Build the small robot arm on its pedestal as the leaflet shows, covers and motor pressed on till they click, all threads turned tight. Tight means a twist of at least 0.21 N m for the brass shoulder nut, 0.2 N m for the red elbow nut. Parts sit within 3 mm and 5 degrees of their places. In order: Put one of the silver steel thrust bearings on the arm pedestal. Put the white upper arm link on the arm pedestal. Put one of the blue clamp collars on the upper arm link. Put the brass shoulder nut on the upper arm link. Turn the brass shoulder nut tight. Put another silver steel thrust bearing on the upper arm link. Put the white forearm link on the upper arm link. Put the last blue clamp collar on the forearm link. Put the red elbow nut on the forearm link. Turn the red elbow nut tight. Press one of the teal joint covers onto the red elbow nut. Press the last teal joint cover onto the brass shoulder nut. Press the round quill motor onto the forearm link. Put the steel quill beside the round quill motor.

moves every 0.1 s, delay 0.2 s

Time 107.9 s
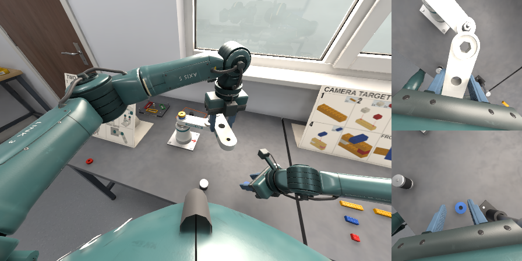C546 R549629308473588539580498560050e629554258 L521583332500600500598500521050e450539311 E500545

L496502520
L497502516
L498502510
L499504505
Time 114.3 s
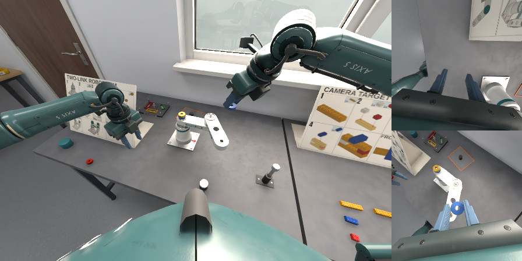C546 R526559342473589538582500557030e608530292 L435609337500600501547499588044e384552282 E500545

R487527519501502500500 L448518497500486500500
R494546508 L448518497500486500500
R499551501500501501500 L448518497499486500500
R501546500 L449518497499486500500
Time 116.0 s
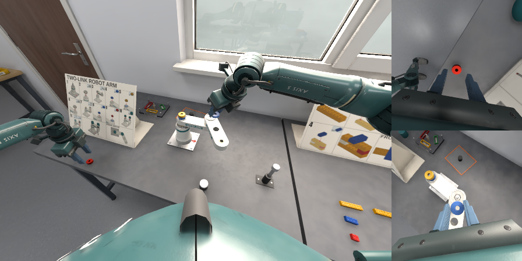C546 R516581355475588539585500553030e598539299 L379629333500600500496500600044e372553262 E500545

R495503511
R497503507
R498505504
R499507501
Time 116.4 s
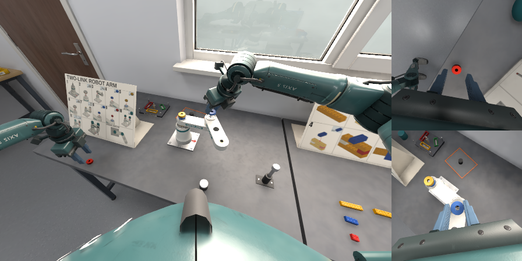C546 R514582359475589539585500553030e595540301 L379629333500600500496500600044e372552262 E500545

R500508500
R500508500500500501500e502500499
R500507500e500500500
R500506500
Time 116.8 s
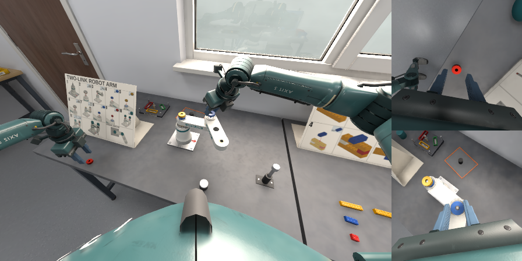C546 R514585360475588539585500553030e594541302 L379629333500600500496500600044e372552262 E500545

R500505500
R500504500
hold
hold
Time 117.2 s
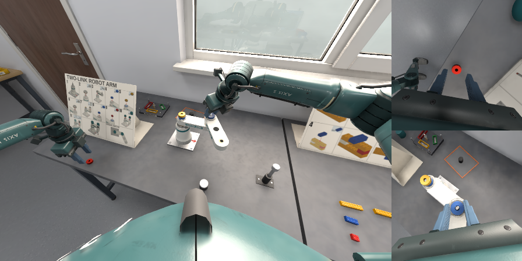C546 R514588360474588539585501553030e594541301 L379629333500600500496500600044e372552262 E500545

R500500500
hold
R500500500500500500510 L500501500
R500500500500500500504 L500509500
L500517500
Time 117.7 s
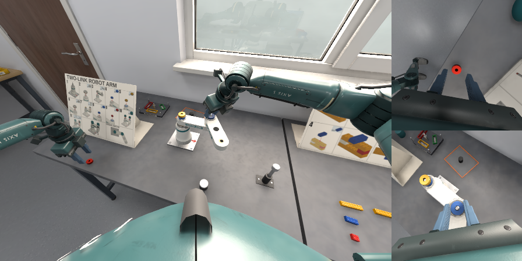C546 R514588360474588539585501553031e594542301 L379629333500600500496500600044e372552262 E500545

L499519499
R500499500 L500517499
R500496500 L500511500501500500500
R500492500 L500505500501500500471
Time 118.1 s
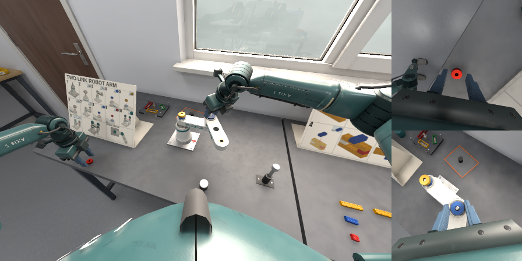C546 R514588360474588539585501553034e595542301 L379635333500600500496500600044e373554263 E500545

R500489500
R500487500 L500500500
R500489500
R500493500
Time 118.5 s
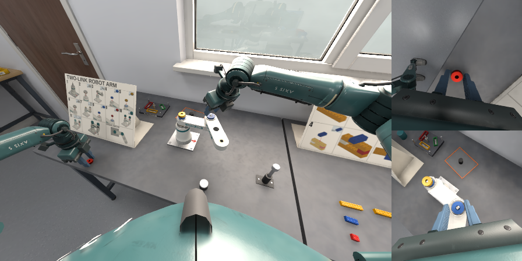C546 R514584360474588539585501553034e594540301 L379637333500600501496499600028e373555263 E500545

R500496500
hold
hold
hold
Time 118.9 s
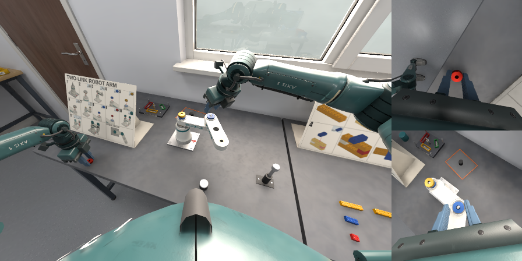C546 R514581360474588539585501553034e594539301 L379637333500600501496499600025e373555263 E500545

R507500501502499501533 L500494500
R516500502503498502500 L501487500
R528499504505497503500 L507477501500501500500e497489498
R536497505507497504500 L516471502499503500500
R542497506508496505500 L530473505499504500500
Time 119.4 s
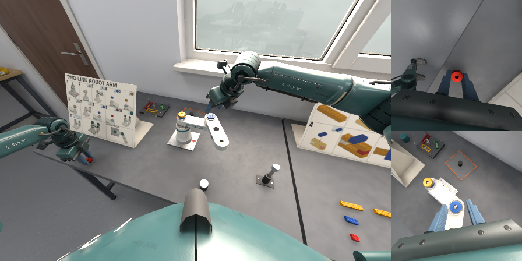C546 R517581360473587541584501555049e598539299 L379635333500600501496499600025e373554262 E500545

R545497506508496506500 L542478507500505500500
R546497506509496507500 L549481508500505500500
R546497506509496507500 L549482508500505500500
R546497507509496507500 L549483507500505500500
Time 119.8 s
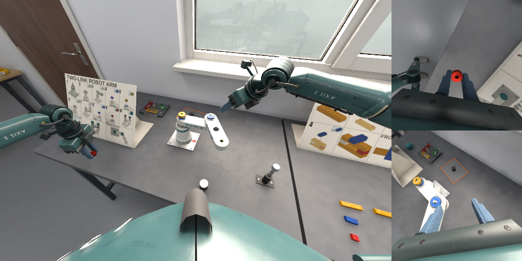C546 R535580363464579549581500559067e613543288 L391624335500600500502500600025e373551264 E500545

R546497507509496507500 L549482507500505500500
R543497506508496507500 L549482508499505500500
R537497505507496506500 L549482508500505500500
R528497504505497504500 L549483508500505499500e519498526
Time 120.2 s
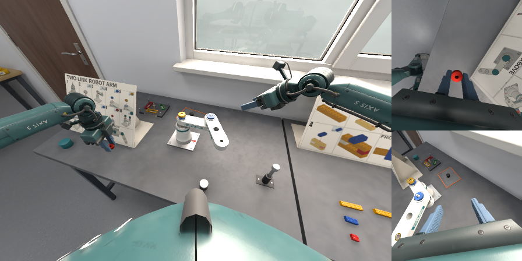C546 R555579366453568557577500564067e624546272 L413616338500600501509499600025e377552273 E500545

R518498503504499503500 L548483507500505499500e522495528
R509499502 L548483507500505500500
L549482507500504500500
L549482508500504500500
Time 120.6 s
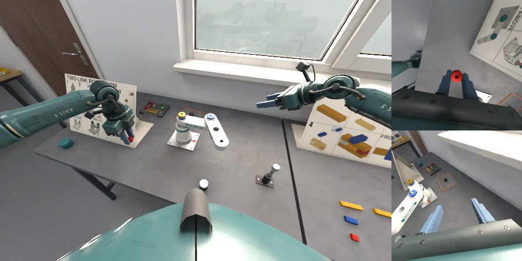C546 R568577368446559560574500567067e628547265 L434608342500600500517500599025e386552284 E500545

L548482508500505500500
L549482507500505500500
L549482508500505499500
L549483508500505499500
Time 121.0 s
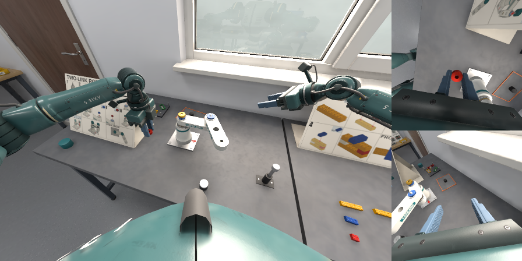C546 R569578368446558560574500567067e628547265 L455601345500600500524500597025e399550296 E500545

L549482508500505500500
L549482507500505500500
L549482507501505500500
L548483507501505500500
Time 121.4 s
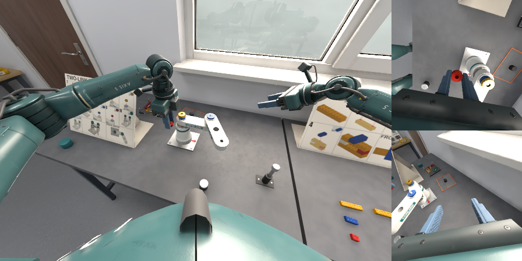C546 R569578368446559560574500567067e628547265 L477593349500600500531500595025e416547306 E500545

L549483508500504500500
L549482508500504500500
L549483507501505499500
L545488507501505499500
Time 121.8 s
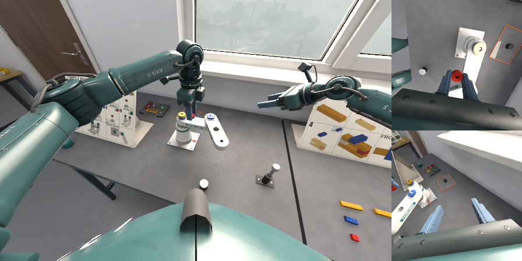C546 R569578368446559560574500567067e628547265 L498585352500600500537501593025e437541311 E500545

L539494507501505500500
L524505505501504500500
L510512502
L501511501500501499500
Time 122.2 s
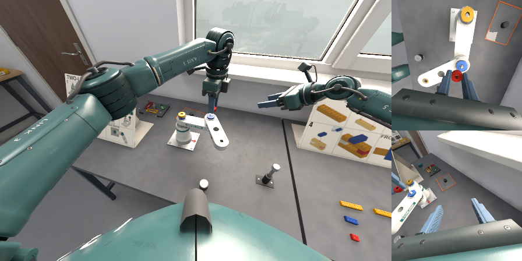C546 R569578368446559560574500567067e628547265 L517580355500600499544501590025e460536309 E500545

hold
hold
hold
hold
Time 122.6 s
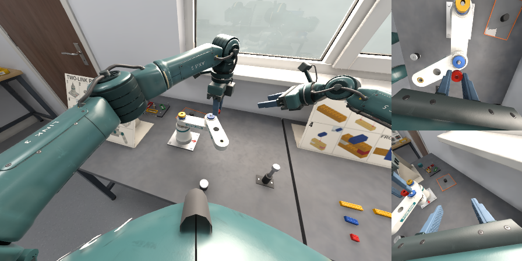C546 R569578368446559560574500567067e628547265 L520583356501600500546500589025e462537308 E500545

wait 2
L494501503500500501500
L489502506
L488503507
L490505506
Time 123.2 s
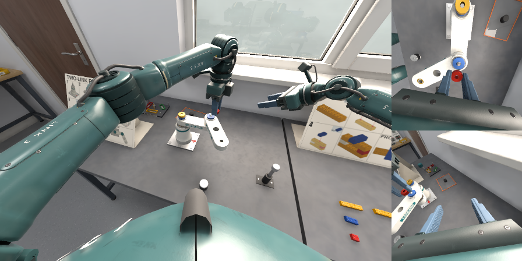C546 R568578368446558560574500567067e628547265 L518584356500600500546500589025e462537309 E500545

L494506503
L498505501
L500503500
hold
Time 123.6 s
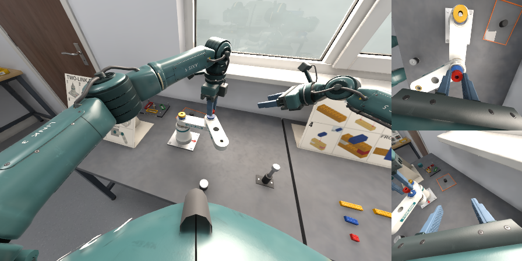C546 R569578368446559560574500567067e628547265 L515586358500600500546500589025e459538309 E500545

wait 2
L500500500
L500502501
L500503501
L500503500
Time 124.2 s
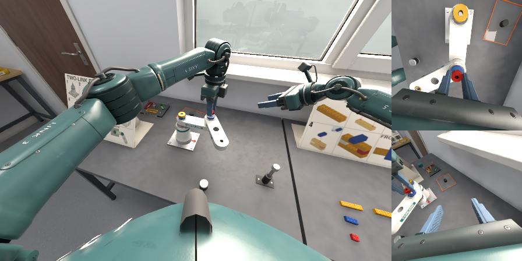C546 R569578368446558560574500567067e628547265 L515586358500600500546500589025e459539309 E500545

L500503500
L500504500
L500503500
L500500500
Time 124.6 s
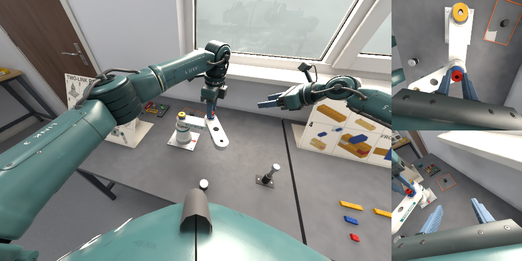C546 R569578368446558560574500567067e628547265 L515588358500600500546500589025e459539309 E500545

hold
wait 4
L500500500500522501500
L500500500500545501500
L500500500500554500500
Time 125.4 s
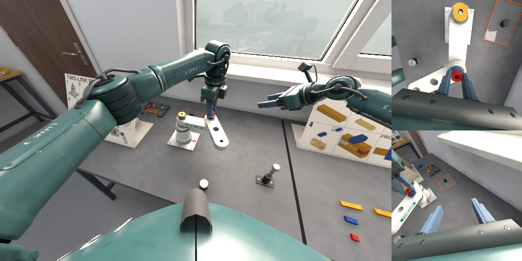C546 R569578368446559560574500567067e628547265 L515588358500600500550500587025e459539309 E500545

L500500500500554500500
L500500501500554500500
L500500501500554500500
L500500501501554500500
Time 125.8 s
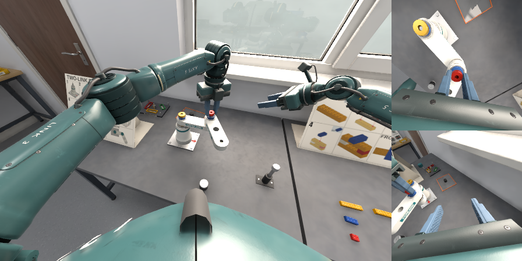C546 R569578368446558560574500567067e628547265 L515588358500600500599500515025e459539309 E500545

L500500500501555500500
L500500500500554500500
L500500500500554500500
L501500500501555500500
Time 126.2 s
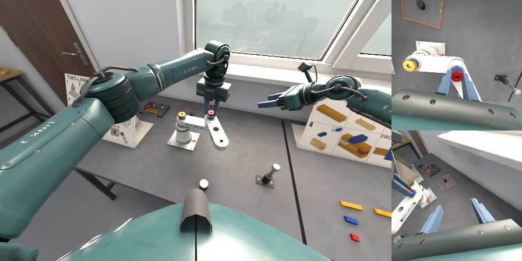C546 R569578368446559560574500567067e628547265 L515588358500600500585500447025e458538309 E500545

L501500500501555500500
L501500500501554500500
L501500500501554501500
L501500500501555501500
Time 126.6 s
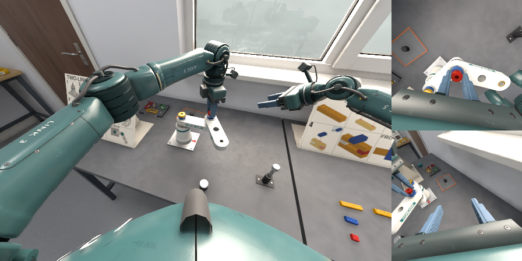C546 R569578368446559560574500567067e628547265 L515588358501600500519500402025e458538309 E500545

L501500500500555500500
L500500500500554500500
L500500500500554500500
L500500500500554500500
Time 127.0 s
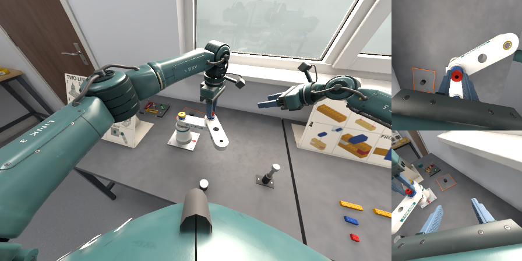C546 R569578368446559560574500567067e628547265 L515588358500600500441500419025e459537309 E500545

L500500500500554500500
L500500500500555500500
L500500500500555500500
L500500500500554500500
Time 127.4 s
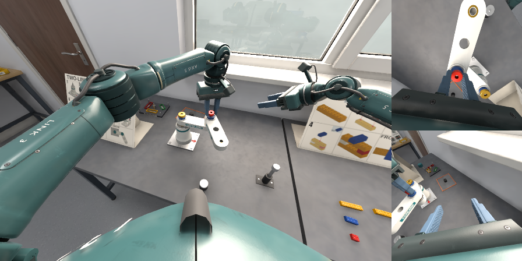C546 R569578368446559560574500567067e628547265 L515588358500600500401500488025e459537309 E500545

L500500500500551500500
L500500500500532500500
hold
hold
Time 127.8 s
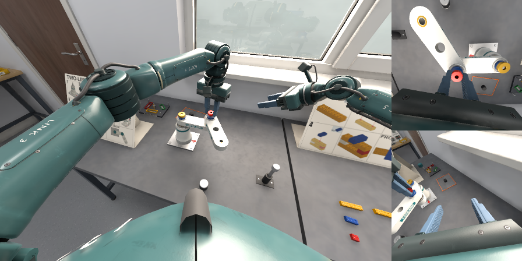C546 R569578368446559560574500567067e628547265 L515588358500600499419500559025e459537309 E500545

hold
L500500500500500500510
L500500500500500500508
hold
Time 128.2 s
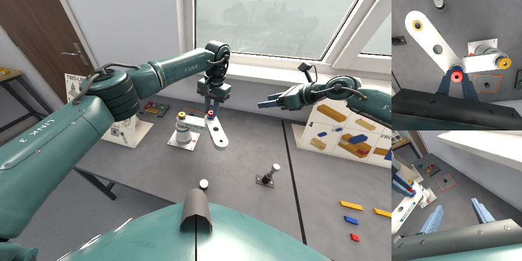C546 R569578368446558560574500567067e628547265 L515588358500600499422500562025e459537309 E500545

hold
L500500500500488500500
L500500500500466500500
L500500500500451500500
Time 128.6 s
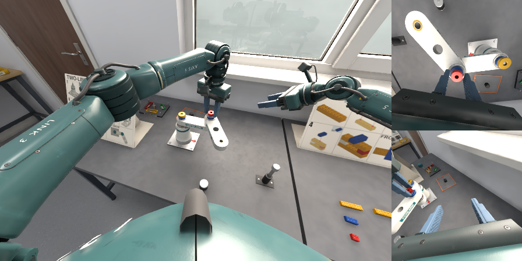C546 R569578368446559560574500567067e628547265 L515588358500600499420500561033e459537309 E500545

L500500500500446500500
L500500500500445500500
L500500500500445500500
L500500500500445500500
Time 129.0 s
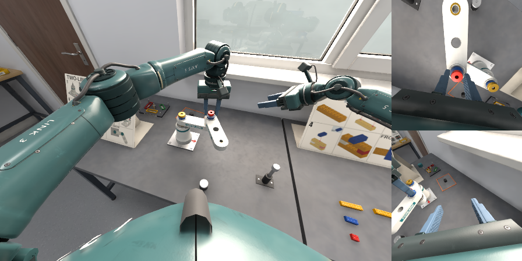C546 R569578368446559560574500567067e628547265 L515588358500600499400500493033e459537309 E500545

L500500500500446500500e499506500
L500500500500445500500
L500501500500445499500
L500501500500445500500
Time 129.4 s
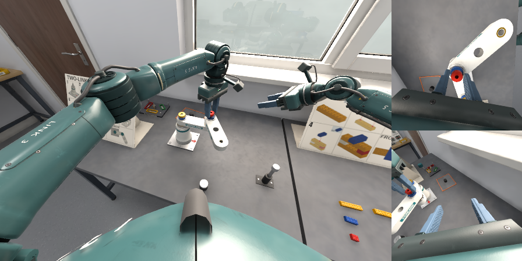C546 R569578368446558560574500567067e628547265 L515588358500600500437500422033e459538309 E500545

L500500500500446500500
L500500500500446500500
L500500500501445500500
L500500500500445500500
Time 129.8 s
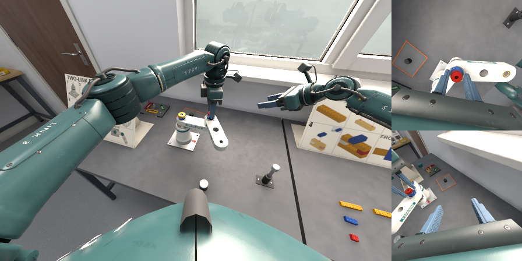C546 R569578368446559560574500567067e628547265 L515588358500600500514500401033e459539309 E500545

L500500500500446499500
L500500500500445500500
L500500500500445500500
L500499500500445500500
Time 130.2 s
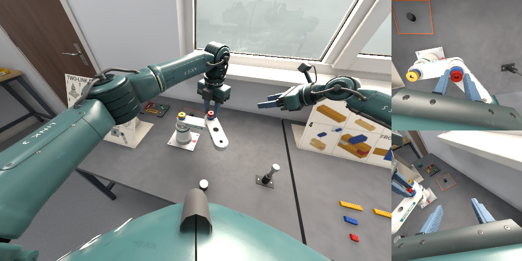C546 R568578368446559560574500567067e628547265 L515588358500600501582500443033e458539309 E500545

L500500500500446500500
L500500500500445500500
L500500500500445500500
L500500500500446500500
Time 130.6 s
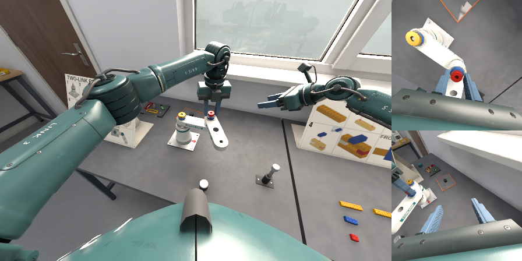C546 R569578368446558560574500567067e628547265 L515588358500600501598500522033e459539309 E500545

L500500500500446500500
L500500500500445500500
L500500500500445499500
L500501500500445499500
